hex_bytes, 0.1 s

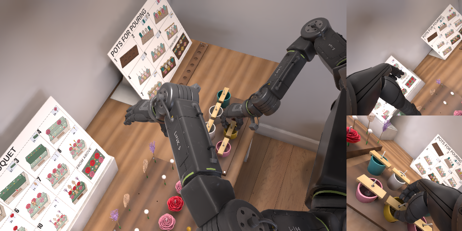R 163 1129 774, -1 100 -2, -89 0 45, 26, tips 13 17 105, 21 56 105, 5 57 105, -8 35 52, -18 33 47. L -89 781 545, 0 100 0, 83 0 -56, 81, tips 13 10 103, 18 -89 104, 3 -90 105, -11 -90 102, -24 -88 86. Base. Camera 1993, -3 81 59, 100 4 0

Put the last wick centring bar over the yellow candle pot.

8008037AB800800800AFF7F9814800800800800800800800800800800800800800800800800800800800000800800800800800800800800800800800800800800800800800800
